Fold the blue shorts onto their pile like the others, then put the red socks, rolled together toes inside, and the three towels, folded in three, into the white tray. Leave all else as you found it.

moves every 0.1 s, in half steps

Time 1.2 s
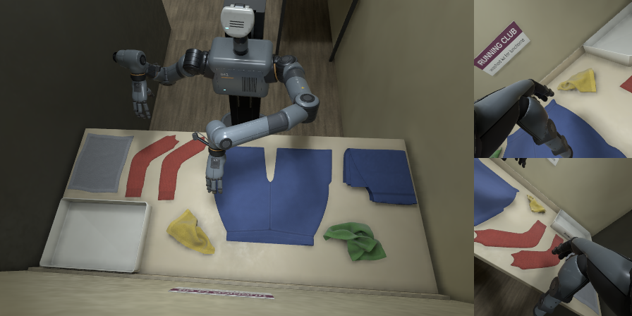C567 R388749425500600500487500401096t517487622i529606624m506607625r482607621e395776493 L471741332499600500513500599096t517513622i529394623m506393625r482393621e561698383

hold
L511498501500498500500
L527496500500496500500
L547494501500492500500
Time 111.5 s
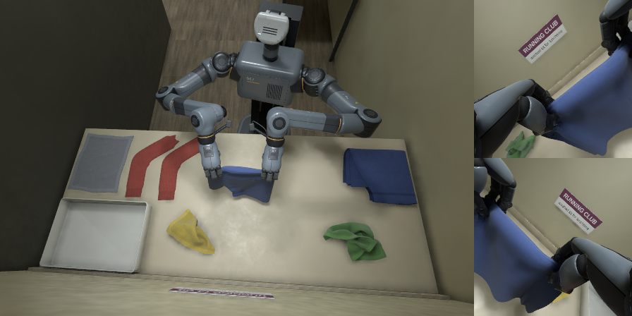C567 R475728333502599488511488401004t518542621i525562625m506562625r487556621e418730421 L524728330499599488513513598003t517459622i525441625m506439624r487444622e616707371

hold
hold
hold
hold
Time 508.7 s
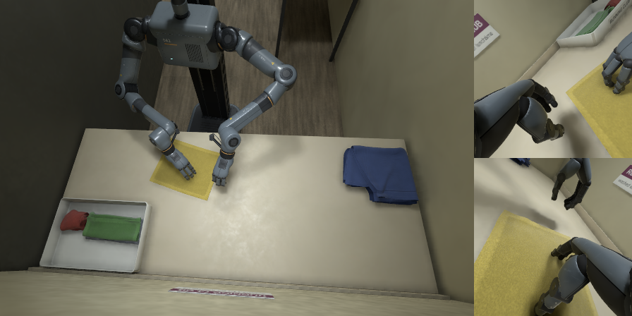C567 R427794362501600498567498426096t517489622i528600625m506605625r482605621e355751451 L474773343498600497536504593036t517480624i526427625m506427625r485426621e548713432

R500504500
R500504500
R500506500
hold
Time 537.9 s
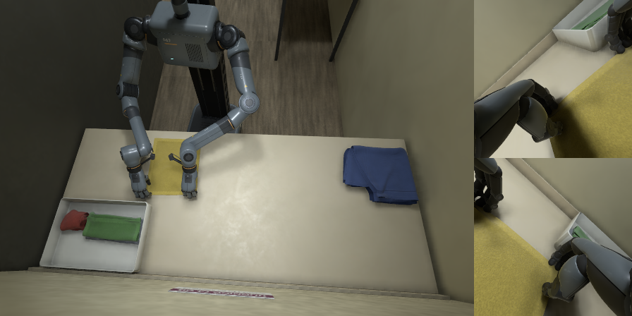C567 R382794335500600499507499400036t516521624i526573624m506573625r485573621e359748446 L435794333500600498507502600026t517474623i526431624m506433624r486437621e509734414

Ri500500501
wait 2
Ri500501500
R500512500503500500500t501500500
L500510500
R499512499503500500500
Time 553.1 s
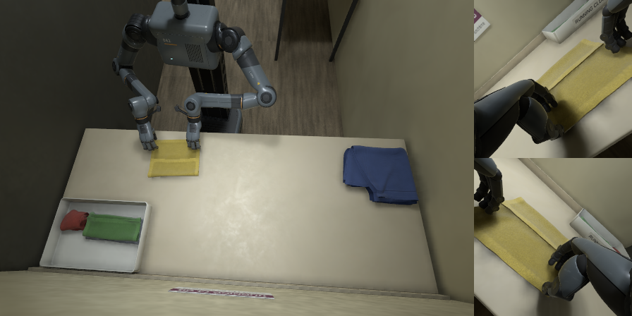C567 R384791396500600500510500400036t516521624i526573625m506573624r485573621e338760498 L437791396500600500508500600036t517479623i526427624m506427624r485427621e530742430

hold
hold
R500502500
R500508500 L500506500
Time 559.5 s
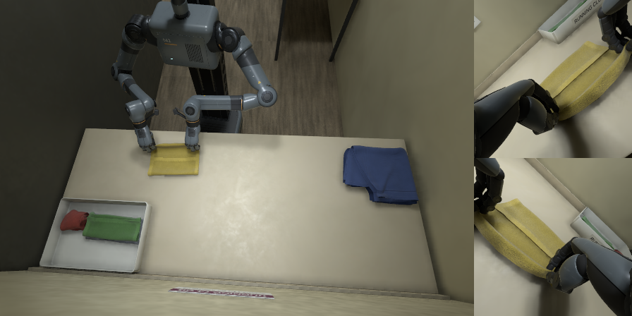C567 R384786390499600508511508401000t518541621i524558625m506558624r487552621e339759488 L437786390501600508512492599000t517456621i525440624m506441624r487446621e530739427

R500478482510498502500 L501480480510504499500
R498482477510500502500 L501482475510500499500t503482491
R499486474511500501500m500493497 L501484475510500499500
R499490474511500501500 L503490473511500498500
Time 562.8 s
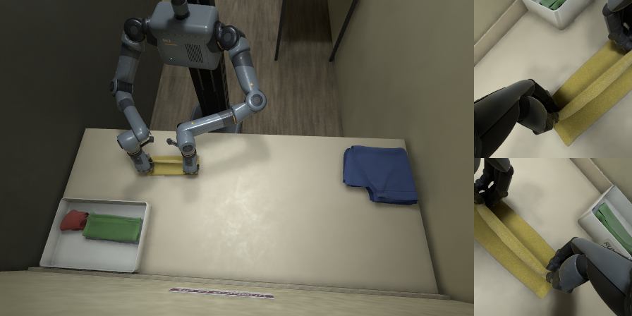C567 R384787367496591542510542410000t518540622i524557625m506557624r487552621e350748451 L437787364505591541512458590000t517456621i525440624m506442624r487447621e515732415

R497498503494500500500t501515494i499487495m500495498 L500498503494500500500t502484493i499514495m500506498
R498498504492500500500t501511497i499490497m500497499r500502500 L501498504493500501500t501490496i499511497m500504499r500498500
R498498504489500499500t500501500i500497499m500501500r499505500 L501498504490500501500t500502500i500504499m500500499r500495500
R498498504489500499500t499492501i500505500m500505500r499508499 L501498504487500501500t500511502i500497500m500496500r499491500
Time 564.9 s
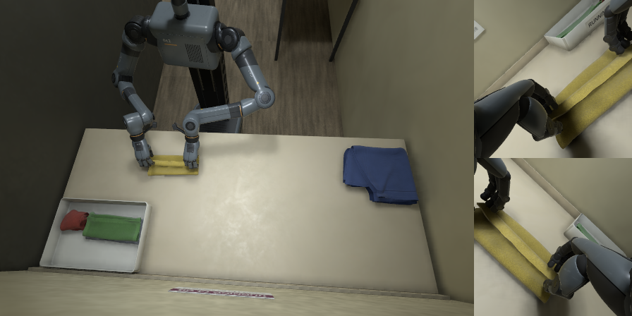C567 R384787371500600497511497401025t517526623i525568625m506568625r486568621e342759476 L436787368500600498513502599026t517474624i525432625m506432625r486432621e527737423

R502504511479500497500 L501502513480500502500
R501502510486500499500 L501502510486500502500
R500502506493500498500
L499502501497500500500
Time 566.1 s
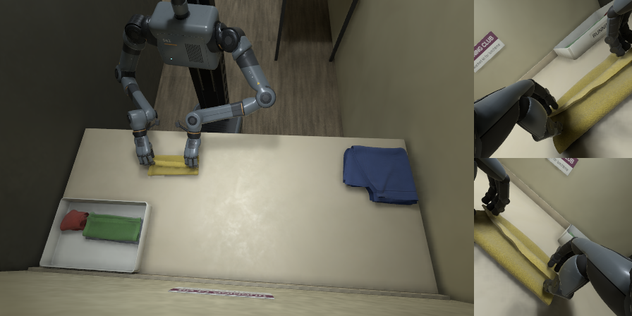C567 R384789371503597477511476403025t517526623i525568625m506568625r486568621e343762487 L436788367497597477513523596026t517474624i525432625m506432625r486432621e529740427

R499504487494500500500 L502504482
R501504483 L501502480
R501504480 L500502479
R500502479 L500502479
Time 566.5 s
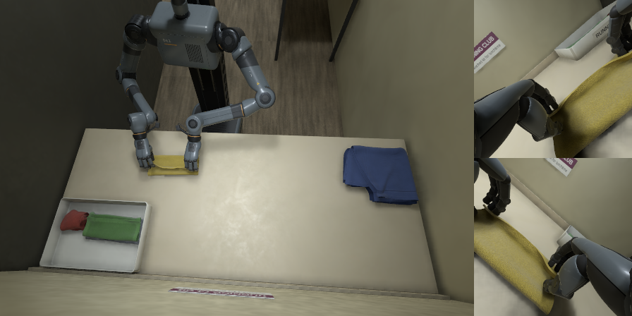C567 R384790367503597475511475404025t517526623i525568625m506568625r486568621e344762485 L436789363496597476513524596026t517474624i525432625m506432625r486432621e528740427

R500500479 L501502480e495492491
R500500479 L501502480
R500500479 L500502479
R501502477503500500500 L500500479503500500500
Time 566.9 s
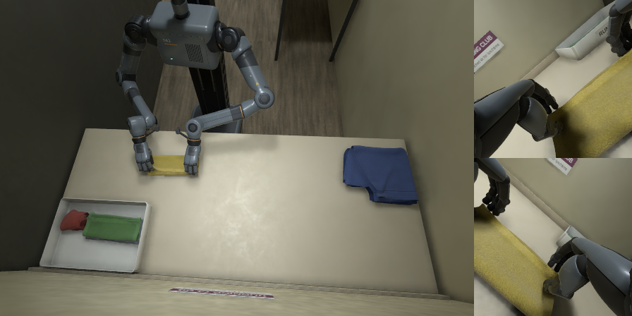C567 R384790363503597476511476404025t517526623i525568625m506568625r486568621e345762481 L436789358497597476513524596026t517475624i525432625m506432625r486432621e527739425

R501502477 L500500479
R500500479503500500500 L500502479503500500500
R500500479504500502500 L500500479504500499500
R500500479506502500500 L500500479504500499500
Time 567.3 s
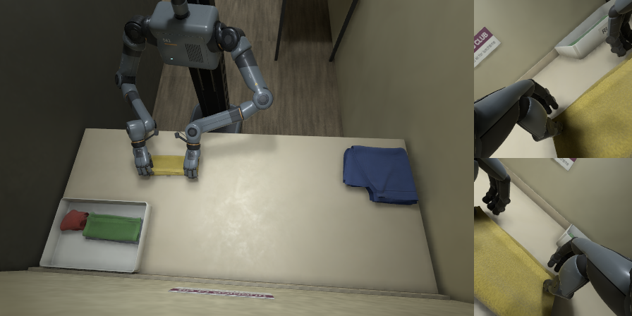C567 R384790358502598479511479403026t517526623i525568625m506568625r486568621e346760475 L436789354497598479513521597026t517475624i525432625m506432625r486432621e525739424

R501500477 L500500479504500499500
R500502479504500502500 L501500477504500499500
R501500480504498502500 L501500477503500500500
R503500479504500502500 L501500477503500500500
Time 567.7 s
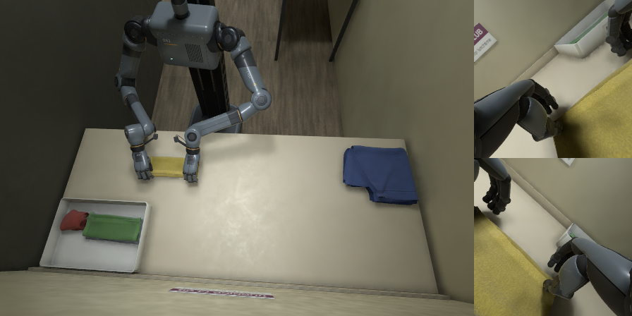C567 R384790353502598482511482402026t517526623i525568625m506568625r486568621e347759470 L436790349498598482513518598026t517475624i525432625m506432625r486432621e523738422

R501500480504500499500 L501500480506500500500
R500500482503500500500 L499500484e492490488
R499500487 L499500487501500499500
R500500494
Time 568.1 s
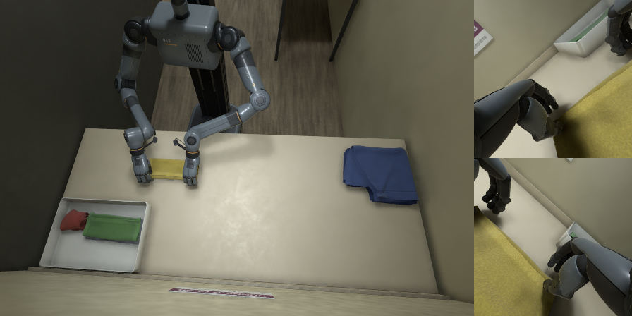C567 R384791350501599484511484402026t517526623i525568625m506568625r486568621e348757465 L436790346498599485513515598026t517475624i525432625m506432625r486432621e521736420

hold
R500500500501500499500
hold
R500500500500500500500
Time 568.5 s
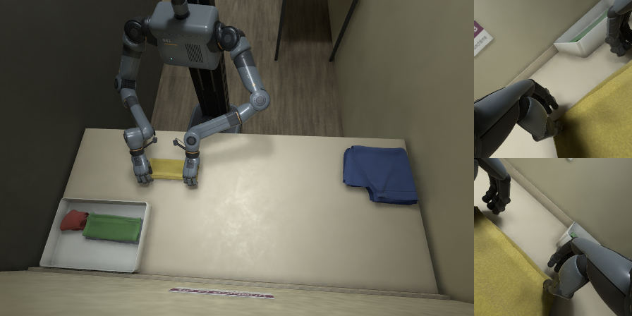C567 R384791350502599485511485402026t517526623i525568625m506568625r486568621e348757465 L436790346498599485513515598026t517475624i525432625m506432625r486432621e521736420

R500498500t500499500
R501490501 L500492500
R500482503t500497500i500502500m500502500r500502500 L500482503t500502500i500498500m500497500r500497500
R501474510 L499474511499502501500
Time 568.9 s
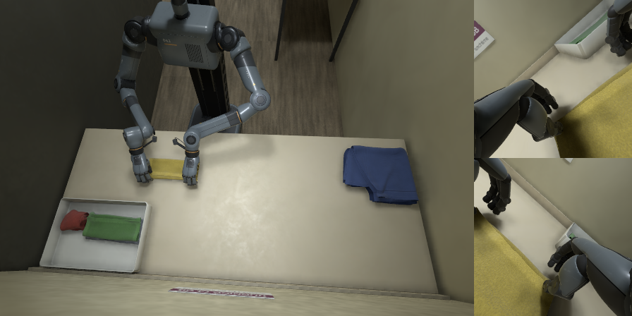C567 R384788350502599484511484402028t517524623i526569625m506569625r485569621e348757465 L436787346498599485513516598028t517475624i526431625m506431625r485430621e521735419

R500470518497502500500i500502500m500502500r500502500 L499474520499504501500i500498500r500498500
R501472528t500497500i500503500m500503500r500503500 L497476527497506500500t500503500i500497500m500498500r500498500
R503476533497502500500t500498500r500502500 L496480531497506500500
R502482536497502500500t500496500i500504500m500504500r500504500 L492486536496506501500t500504500i500496500m500497500r500496500
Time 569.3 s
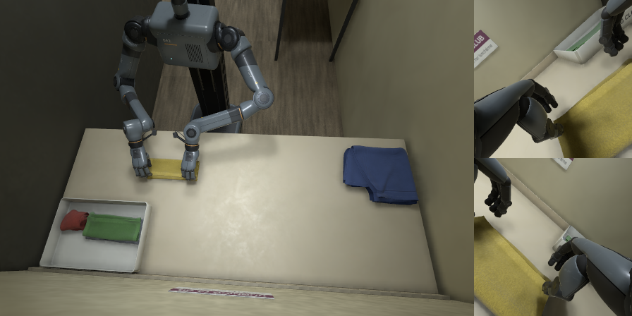C567 R385783355502598482510482402034t516522623i526572625m506572625r485572621e346758469 L436783351497598483517518597033t516478624i526428625m506428625r485428621e525734421

R502488538496502501500t500498500i500502500m500502500r500502500 L494490538496504501500t500502500i500498500m500498500r500498500
R504494540t500496500i500503500m500504500r500504500 L495492539497504500500t500504500i500496500m500496500r500496500
R505496539497502500500t500498500m500502500r500502500 L494492541497506500500t500502500i500499500m500498500r500499500e515496508
R505498539496502498500t500496500i500504500m500504500r500504500 L494496541497506500500t500504500i500496500m500496500r500496500
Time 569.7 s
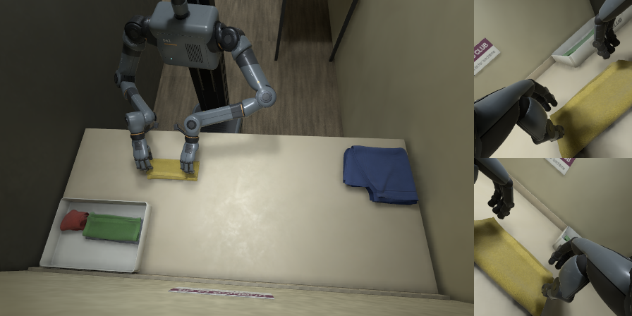C567 R386781365501598479508479403041t516518623i526576625m506576625r485576621e345760476 L434781361496598479521521596041t516482624i526425625m506425625r485425621e528735423

R504498537497502500500t500498500i500502500m500501500r500502500 L495498537499506501500t500502500i500499500m500498500r500498500
R501500531t500497500i500503500m500503500r500503500 L496498531499504501500t500504500i500497500m500497500r500497500
R502500523500500500500e490500519 L496498522499502501500r500498500
R502500511499500499500e492498510 L499500511
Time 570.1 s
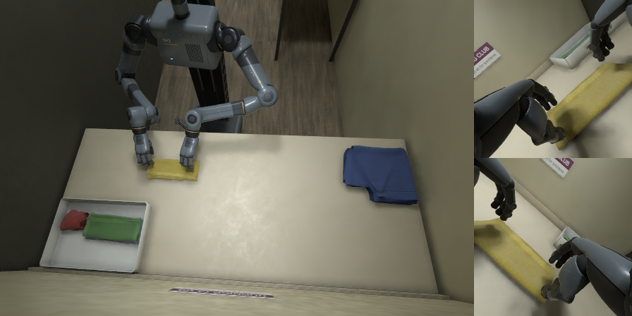C567 R386781371501597478507478403047t516515623i526579625m506579625r485579621e343761483 L433780367494597478523523595047t516485624i526422625m506421625r485421621e530735425

L500502503
hold
hold
R499504501 L501504501
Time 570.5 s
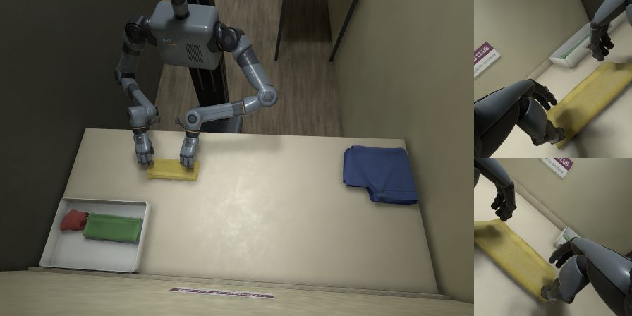C567 R386781371502597477507477403048t516515623i526579625m506579625r485579621e343761483 L433781367494597478523522595048t516486624i526421625m506421625r485421621e530736425

R500510503 L500508503499502499500
R501518504 L501514504
R501522504 L503520503
R500522503 L503524503
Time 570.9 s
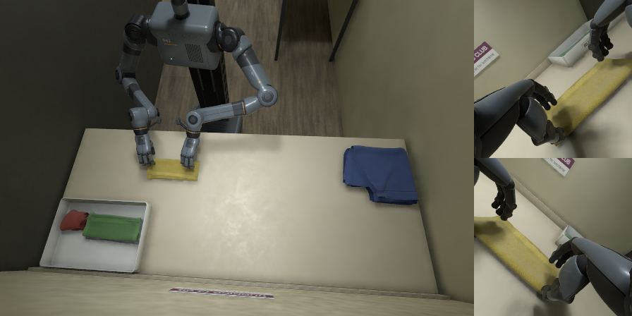C567 R386785372501597477507477403048t516515623i526579625m506579625r485579621e344762485 L434784367495597478524523594048t516486624i526421625m506421625r485421621e530737426

R500522503 L501522504t501500500
R501522501 L500520503
R500524500i500499500m500499500r500499500 L500522500t500499500m500501500r500501500
R500524500 L500524500t500499500e497502500
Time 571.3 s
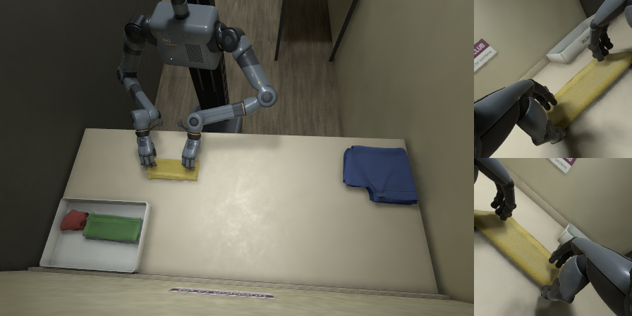C567 R386789372501597477507477403048t516515623i526579625m506579625r485579621e345763486 L434788368495597478524523594048t517486624i526421625m506421625r485421621e530739427

R500522500t501501500 L500522500i500501500
R500518500 L500518497
R500514500 L500512497
L500506500
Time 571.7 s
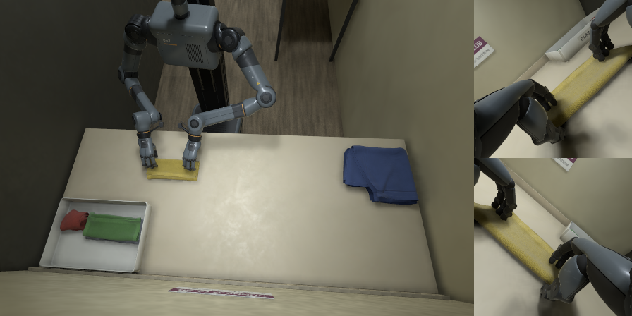C567 R386793372501597477507477403046t517516623i526578625m506579625r485579621e346764487 L434792367495597478524523594046t517485624i526422625m506422625r485422621e529740427

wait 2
Rt500499500
Rt500502500i500497500m500497500r500497500 Lt500498500i500503500m500503500r500503500
R500502497i500498500m500499500r501494500 L500504500i500502500m500501500r501507500
R500502497497502500500t500507499i500495499m500498499r501494500 L500506500497500500500t501493499i500504499m500503499
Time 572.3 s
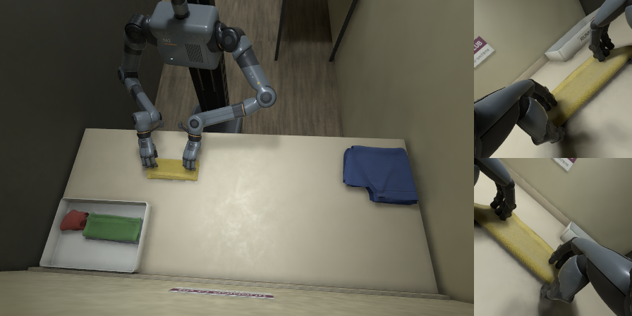C567 R386793372501597477507477403043t517517623i526576625m506577625r485576621e346764487 L434792368494597478524523594043t517484623i526424625m506424625r485425621e529740427

R500504497t501512498i499493498m500496499r500495500 L500506497t501487498i500506499m500504499r500505500
R499504499497500500500t501511499 L500508497497500500500i500506499
R499502499497500500500t501512498i499493499m500495499r500497500 L499506499496500501500t501488498i499508499m500505499r500502500
R500500500497500500500t500509499i500494500m500495500r500497500 Lt501491498i499507499m500505499r500503500
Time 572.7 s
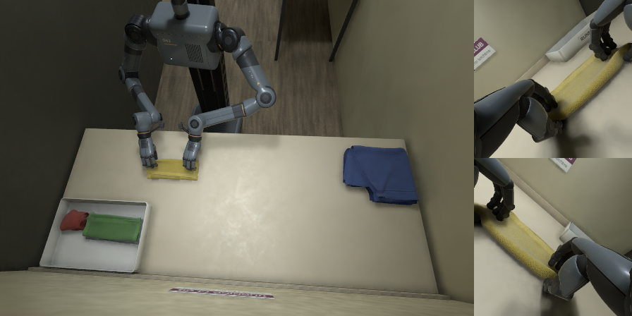C567 R386794371501597475507475403025t518529622i526569623m506573624r485571621e346764488 L434793367494597475524525594025t518471621i526430624m506427624r485430621e529741428

R500500500496500498500t500508499i500494500m500495500r500496500 L501500501497500500500t500492499i499506499m500505499r500504500
Rt500506499i500495500m500495500r500496500 L501500501496500501500t500495499i500505499m500505499r500504500
R500502500497500500500t500506498i500494499m500495499r500495500 L500502500t500496500i500505500m500505500r500504500
R500502500497500500500t500505499i500494499m500495499r500495500 L500502500497500500500t500496500i500505500r500503500
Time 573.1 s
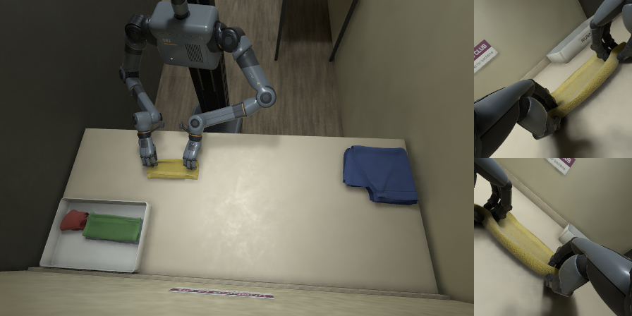C567 R386794371502596473507473404012t518537621i525564624m506568624r486566621e347765489 L434793367494596473524527593013t518464620i525435623m506432623r486434621e529741429

R499502501497500500500t500504499 L500502500497500500500t500496499i500505499m500504500r500503500
R499500501497500500500i500495499m500497500r500497500 L500502500499500501500t500495499i500506499m500505500r500504500
R500500500497500500500t500504499m500497500r500497500 L500502500499500501500t500495499r500504500
R500502500497500500500t500505499i500495499m500497500 L501502499496498501500m500504499
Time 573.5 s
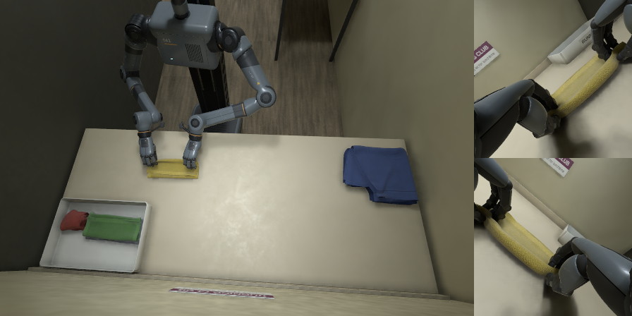C567 R386794371502596471507470405008t518539621i525561623m506564623r486561621e347765490 L434793367493596471524530593008t518462621i525439624m506436624r486439621e529742429

R500502500497500500500i500495499m500497500 Lt500494499i500506499m500504499r500503500
R500502500497500500500t500506499i500494499m500497500r500498500 L501502501497500500500t500493498m500505499r500503500
R500502500497500500500t500506498m500496499 L500502500497500500500i499506498
R500502500497500500500t500507498i499493498m500496499r500498500 L501502499497500500500t500492498i499507498m500505499r500503500
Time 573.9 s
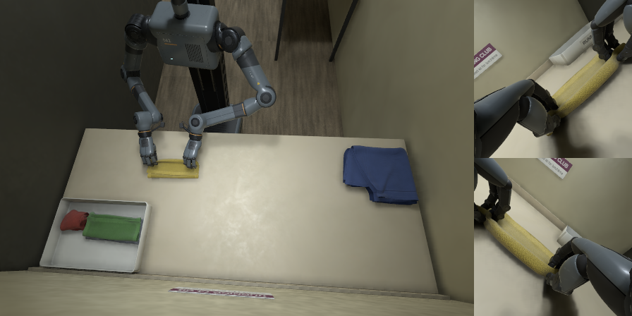C567 R387794371502595469507469405006t518539621i525561624m506563624r486559621e348766491 L434793367493595469523532592006t518461621i525439624m506438624r486441621e529742430

R499502499497500500500m500496499r500498500 L501502499497500500500
R499502499497500500500m500496499 L501502499499500501500t500492497
Rt500508498i499492498 L501504499499500501500t500491497i499508498m500505498r500502499
Rr500499500
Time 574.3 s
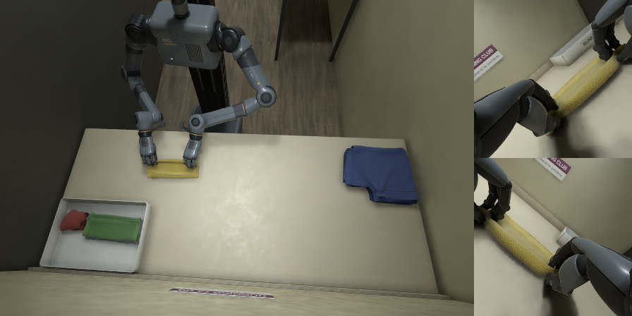C567 R386794371502594466507466406005t518539621i525560624m506562624r487557621e348766492 L434793367492594467523534591006t518461622i525440624m506438624r487443621e530743430

Rm500496499
Rt500509497i499492497m500495498r500498500 L501502499m500506498
R500502500i499491497
Lr500502500
hold
Li499508497
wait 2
R499496499 L501498499
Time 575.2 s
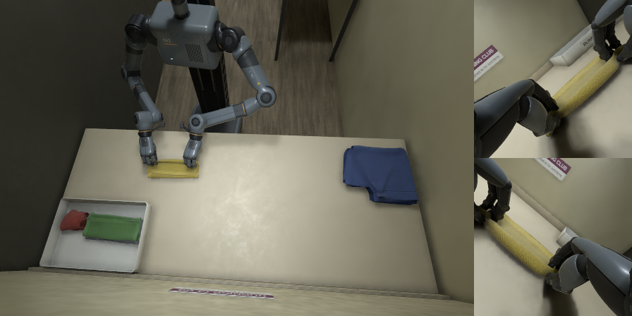C567 R386794371502594466507466406005t518539622i525560624m506561624r487556621e348766492 L434793367492594467523534591005t518462622i525441624m506439624r487445621e530743430

R499488499497500500500 L501490499
R499478496 L502482496499500501500
R500472494497500500500 L500474494t500490497
R499468493 L499470493497500500500
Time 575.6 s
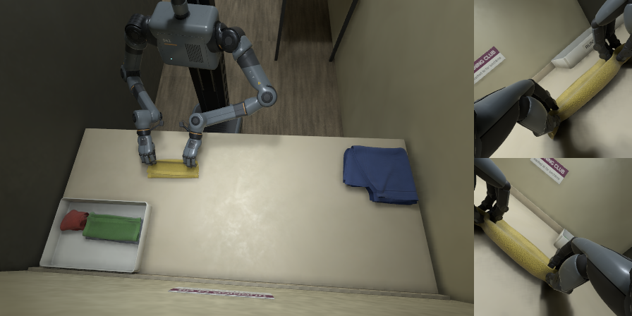C567 R386789370503594465507465407004t518539622i525560624m506561624r487555621e347766492 L434789366491594466523535591005t518461622i525441624m506440624r487445621e530742430

R499468493497498500500 L500470492497500500500e503484489
R499470490 L499470490
R499472490497500500500 L499472487
R499472487497500500500 L499472487499502501500
